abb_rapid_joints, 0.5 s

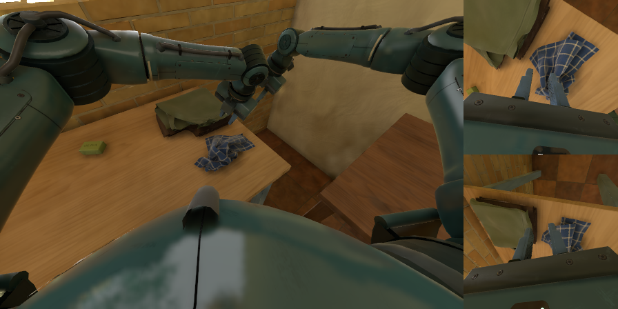R joints 101 33 -111 68 118 -57 73, 628 -170 158, 23 36 -90, -67 -61 -42, 29. L joints 102 -6 -106 73 83 -86 35, 520 -54 161, 37 23 -90, -61 -67 -42, 29. Torso joints 372. Base. Head -8 52. Camera 104 -11 493, 61 -9 -79, -14 -99 0
T_ROB_R: MoveAbsJ [101.4,33.1,-111.3,67.5,117.5,-57.5,72.9], vmax, fine, tool0;
T_ROB_R: g_MoveTo 28.8;
T_ROB_L: MoveAbsJ [102.3,-6.0,-105.9,72.8,82.7,-86.4,35.1], vmax, fine, tool0;
T_ROB_L: g_MoveTo 28.8;
Set_torso [372.4];
Set_base [0.0,0.0,0.0];
Set_head [-8.0,52.0];

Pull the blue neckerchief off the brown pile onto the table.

T_ROB_R: MoveAbsJ [101.4,32.9,-111.3,67.4,117.5,-57.5,73.0], vmax, fine, tool0;
T_ROB_L: MoveAbsJ [102.3,-5.7,-105.9,73.0,82.6,-86.3,35.1], vmax, fine, tool0;
Set_base [11.8,-24.1,-1.5];
